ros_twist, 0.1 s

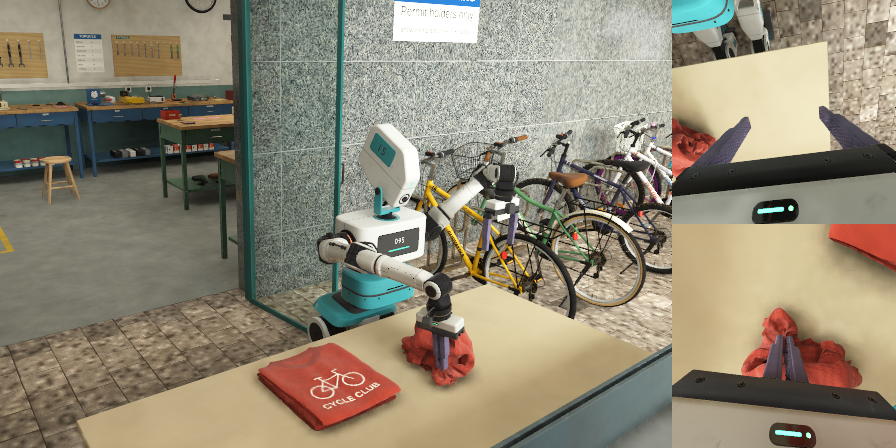R 634 -255 851, 0 17 -99, -97 -24 -4, 6. L 394 253 1054, 0 0 -100, 0 100 0, 128. Base. Camera 1660 -1396 1741, -77 56 -30, 58 81 2

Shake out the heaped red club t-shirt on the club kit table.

right_twist: {linear: {x: -0.014, y: 0.008, z: 0.212}, angular: {x: 0.00, y: 0.00, z: 0.00}}
right_gripper: {position: 0.000}
left_twist: {linear: {x: 0.000, y: 0.000, z: 0.000}, angular: {x: 0.00, y: 0.00, z: 0.00}}
left_gripper: {position: 0.128}
cmd_vel: {linear: {x: 0.000, y: 0.000}, angular: {z: 0.00}}
